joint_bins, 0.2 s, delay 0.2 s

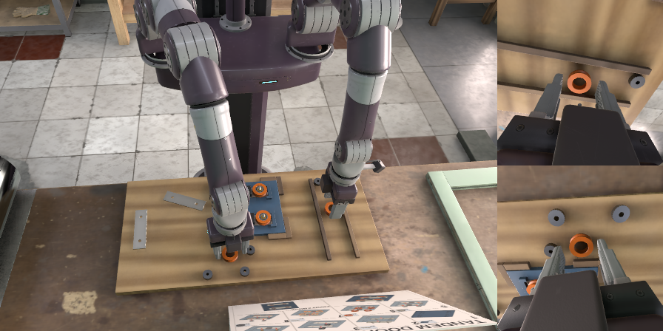R joints -16 55 21 68 0 36 8, 523 -54 49, 0 0 -100, 14 -99 0, 52. L joints 4 37 34 95 -1 14 -94, 418 217 48, 0 0 -100, -100 0 0, 52. Torso joints 776. Base. Camera 938 -75 899, -61 8 -79, 10 100 3

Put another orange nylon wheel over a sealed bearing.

129 135 128 123 128 126 128 129 128 128 128 128 128 128 128 141 128 128 128 128
